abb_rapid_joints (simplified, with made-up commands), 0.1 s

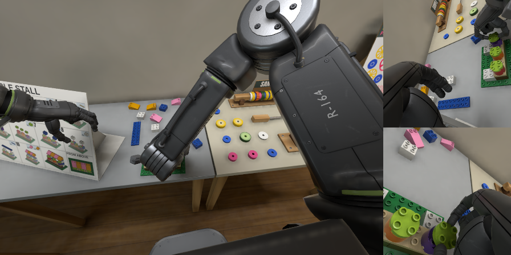R joints 117 -2 -127 125 70 -76 151, 384 -2 59, 0 0 -100, 92 -38 0, 16, tips 14 19 91, 15 58 92, 5 37 53, -9 35 47, -18 35 43. L joints 133 77 -125 122 114 -56 -21, 424 238 202, 0 0 -100, -50 87 0, 54, tips 12 -6 104, 20 -73 105, 6 -73 105, -8 -34 55, -18 -33 50. Torso joints 606. Base. Head -10 50. Camera 129 -11 522, 63 -11 -77, -17 -98 0
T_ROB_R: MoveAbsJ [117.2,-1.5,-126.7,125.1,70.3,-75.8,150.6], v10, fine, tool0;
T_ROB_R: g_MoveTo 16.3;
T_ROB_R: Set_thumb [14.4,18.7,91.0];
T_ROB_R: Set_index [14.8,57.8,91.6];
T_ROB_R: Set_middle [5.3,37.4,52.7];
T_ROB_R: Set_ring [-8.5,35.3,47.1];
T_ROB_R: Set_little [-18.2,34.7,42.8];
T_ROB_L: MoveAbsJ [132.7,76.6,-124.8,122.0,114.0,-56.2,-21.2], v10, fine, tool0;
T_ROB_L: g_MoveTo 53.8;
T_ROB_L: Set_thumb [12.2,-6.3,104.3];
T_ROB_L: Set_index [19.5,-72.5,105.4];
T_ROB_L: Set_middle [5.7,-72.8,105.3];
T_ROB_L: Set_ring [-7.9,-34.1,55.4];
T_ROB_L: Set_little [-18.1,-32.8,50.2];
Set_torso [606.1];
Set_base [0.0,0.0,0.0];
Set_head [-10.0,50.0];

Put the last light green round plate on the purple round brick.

T_ROB_R: MoveAbsJ [115.4,-1.4,-127.1,124.8,68.6,-76.4,150.8], v80, fine, tool0;
T_ROB_R: g_MoveTo 1.0;
T_ROB_R: Set_thumb [14.7,26.8,88.2];
T_ROB_R: Set_index [16.3,47.1,87.4];
T_ROB_R: Set_middle [5.3,37.5,52.6];
T_ROB_R: Set_ring [-8.8,34.6,47.7];
T_ROB_R: Set_little [-17.8,34.7,42.7];
T_ROB_L: MoveAbsJ [132.6,76.6,-124.8,122.1,113.9,-56.1,-21.2], v10, fine, tool0;
T_ROB_L: g_MoveTo 54.2;
T_ROB_L: Set_thumb [12.3,-6.0,104.3];
T_ROB_L: Set_index [19.5,-72.7,105.4];
T_ROB_L: Set_middle [5.7,-73.0,105.4];
T_ROB_L: Set_ring [-7.9,-34.0,55.1];
T_ROB_L: Set_little [-18.0,-32.8,50.3];
